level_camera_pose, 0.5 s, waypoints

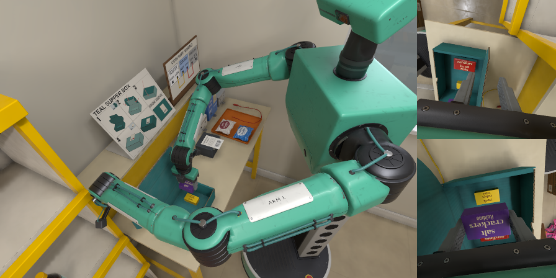R -155 927 590, -1 100 0, 90 1 -43, 70. L -336 797 400, 5 99 12, -90 0 44, 40. Base. Camera 1931, -5 73 68, 100 6 0
R461732397499600500590501457070 L416699350505599512410500544040 B500500500

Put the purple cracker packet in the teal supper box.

R456754386499600499590501457060
